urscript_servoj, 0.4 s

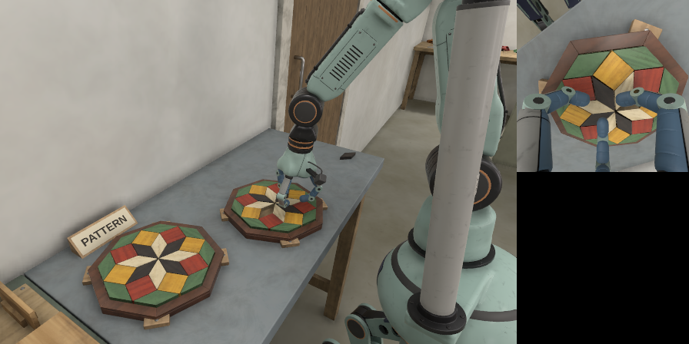R joints -26 2 136 -8 30 -12, 274 142 50, 5 3 -100, 71 70 6, 41, tips 0 -29 133, 25 14 132, -25 14 133. Torso joints 216. Base. Camera -164 699 525, 62 -61 -49, -69 -72 3
servoj([-0.4536, 0.0299, 2.3789, -0.1479, 0.5217, -0.2105])
rq_move(181)
set_thumb([0.000, -0.029, 0.133])
set_index([0.025, 0.014, 0.132])
set_middle([-0.025, 0.014, 0.133])
set_torso([0.216])
set_base([0.000, 0.000, 0.0000])

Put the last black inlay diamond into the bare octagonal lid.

servoj([-0.4161, 0.0216, 2.3832, -0.1310, 0.5226, -0.2624])
rq_move(170)
set_thumb([0.000, -0.032, 0.133])
set_index([0.028, 0.016, 0.132])
set_middle([-0.028, 0.016, 0.133])
